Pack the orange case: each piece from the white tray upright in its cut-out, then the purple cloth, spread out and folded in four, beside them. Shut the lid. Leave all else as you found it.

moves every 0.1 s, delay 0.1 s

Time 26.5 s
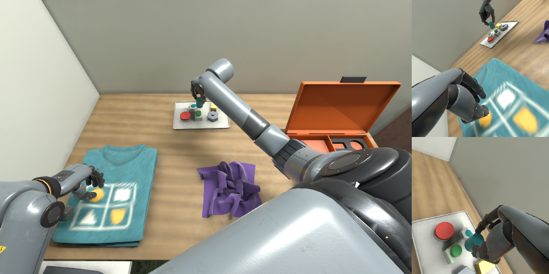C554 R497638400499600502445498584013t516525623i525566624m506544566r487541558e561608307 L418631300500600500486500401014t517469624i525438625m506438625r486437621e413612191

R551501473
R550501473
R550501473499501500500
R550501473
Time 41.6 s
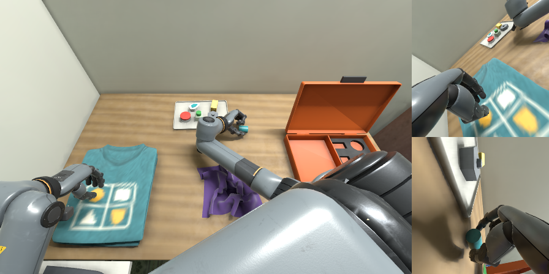C554 R542657376578563495520483597023t517519623i526573625m506544575r487540567e556620287 L418631300500600500486500401014t517469624i525438625m506438625r486437621e413612191

Rt500503500i500495500
Rt500503500i500495500
Rt500504500i500495500
Rt500502500i500497499
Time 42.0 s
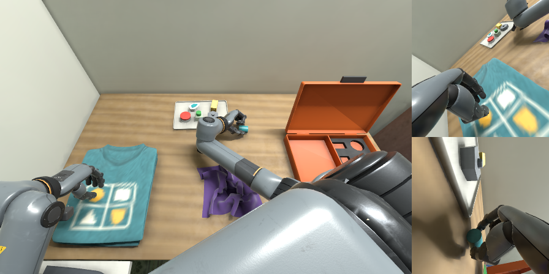C554 R542657376578563495520483597017t517522623i525568625m506544575r487540567e556620287 L418631300500600500486500401014t517469624i525438625m506438625r486437621e413612192

R501497500501500505500t500508498i499491497m500500498r500500498
R502492500501500512500t501514497i499486496m500500497r500500497
R503489499501501517500t502515496i499486495m500500497r500500497
R504489499502501519500t503516496i499485495m500500497r500500497e511501488
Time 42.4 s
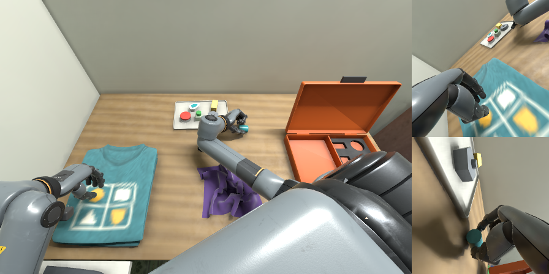C554 R542656376572569496521484596014t516524623i525566625m506544573r487540565e557620285 L418631300500600500486500401014t517469624i525438625m506438625r486437621e414612191

R504491500502500519500i499485495m500500497r500500497
R503494500502500519500m500500497r500500497
R503496499501500519500m500500497r500500497
R504497499501500518500
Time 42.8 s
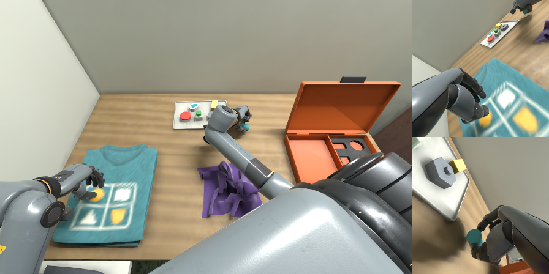C554 R543653376550587498525488596014t516524623i525565625m506544569r487540561e561621279 L418631300500600500486500401014t517469624i525438625m506438625r486437621e413612192

R504498500502500518500m500500497r500501497
R504499500502501519500t503513497i499487496m500500497
R504499500502501519500m500500497
R504499500502500519500m500501498r500501499
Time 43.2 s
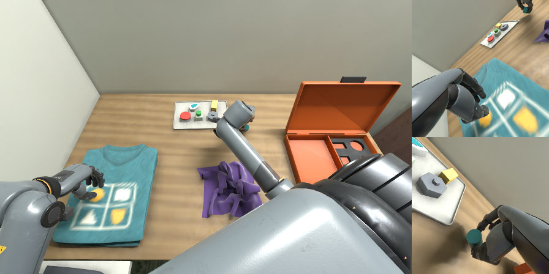C554 R543652376524597500528494596014t516524623i525565625m506544566r487541558e563621273 L418631300500600500486500401014t517469624i525438625m506438625r486437621e413612192

R504500499502500519500
R504501499502500519500
R504502500502500518500
R504503500502500518500
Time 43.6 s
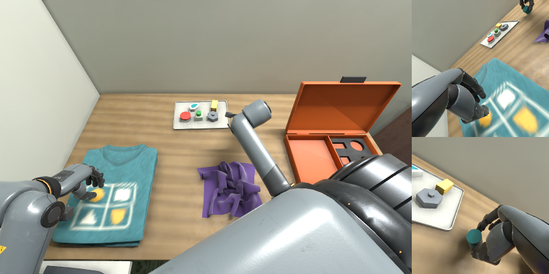C554 R544653376495600503529499596014t516524623i525565625m506545564r487542557e564622267 L418631300500600500486500401014t517469624i525438625m506438625r486437621e413612192

R504503499501501519500
R504503499501501519500
R504503500502500519500t504514497i499486496r500501500
R504503500502500519500e510497491
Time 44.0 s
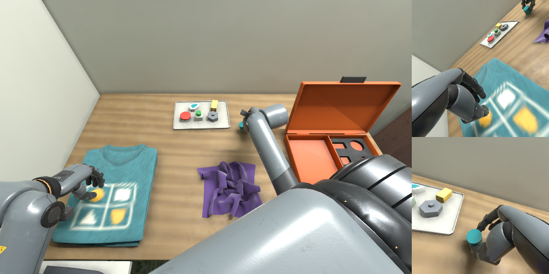C554 R544654376468595505529505596014t516524623i525565625m506545564r487542557e565622262 L418631300500600500486500401014t517469624i525438625m506438625r486437621e413612191

R504505499502500519500t504516496i499484495e514496492
R504509499502501519500e511497493
R503508500502501514500e505498495
R502504500501500507500t504514497i499486496e502499498
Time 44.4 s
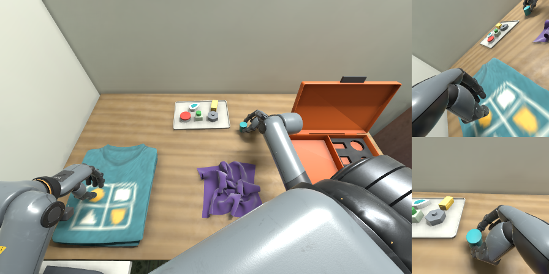C554 R545655376445583507526509596014t516524623i525565625m506545564r486543557e570620259 L418631300500600500486500401014t517469624i525438625m506438625r486437621e413612192

Rt504516497i499484495
Rt503511498i499489497
Rt502507499i499493498
R500501500
